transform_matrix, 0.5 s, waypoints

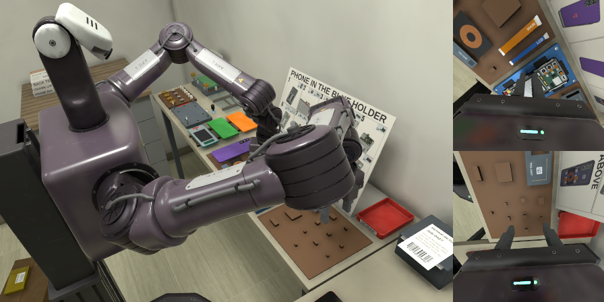R 518 -234 88, 0 0 -100, 100 0 0, 61. L 494 33 45, 0 0 -100, 75 -67 0, 13. Base. Camera 75 -651 723, 31 75 -58, 88 -45 -11
right matrix: -0.002 1.000 -0.004 0.518 1.000 0.002 -0.005 -0.234 -0.005 -0.004 -1.000 0.088; gripper: 0.061
left matrix: 0.665 0.746 -0.003 0.494 0.746 -0.665 0.002 0.033 -0.001 -0.003 -1.000 0.045; gripper: 0.013
base: 0.000 0.000 0.000

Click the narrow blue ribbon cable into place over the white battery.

left matrix: 0.985 0.175 -0.002 0.517 0.175 -0.985 0.000 0.067 -0.002 0.000 -1.000 0.042
